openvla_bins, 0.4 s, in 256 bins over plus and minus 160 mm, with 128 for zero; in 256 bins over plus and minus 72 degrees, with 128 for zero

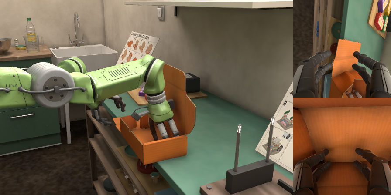R 63 143 962, 21 89 40, -37 -31 88, 67, tips 18 -41 147, 18 42 147, -18 39 146, -18 -39 146. L -128 65 1120, 49 62 61, 67 -72 18, 56, tips 18 36 146, 18 -36 147, -18 -36 147, -18 36 147. Base. Camera 470, -1 -95 -32

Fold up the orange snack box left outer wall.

128 128 128 128 128 128 139 128 129 128 128 126 128 128 128 128 128 128 128 104 117 158 161 135 105 113 128 128 128 128 128 128 128 128 128 128 128 128 128 128 128
